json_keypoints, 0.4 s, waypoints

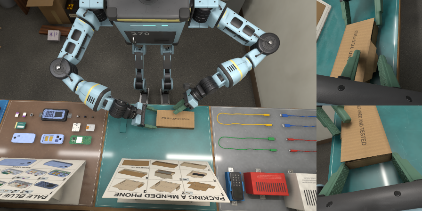R 519 28 18, 5 83 -56, 100 -5 1, 84. L 472 138 38, 37 -72 -58, -83 2 -56, 35. Base. Camera 816 50 932, -38 -1 -93, -1 100 0
{"right": {"points": [513.0, -71.1, 85.5, 466.9, 30.9, 17.8, 570.9, 25.3, 18.6]}, "left": {"points": [427.3, 224.4, 108.4, 449.2, 138.6, 22.8, 495.1, 137.2, 53.9]}, "base": [0.0, 0.0, 0.000]}

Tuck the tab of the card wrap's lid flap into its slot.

{"right": {"points": [513.7, -71.0, 84.5, 471.8, 30.6, 16.9, 566.6, 25.9, 17.7]}, "left": {"points": [431.4, 225.1, 110.3, 453.2, 139.1, 24.9, 499.1, 137.8, 55.8]}, "base": [0.0, -0.2, 0.000]}
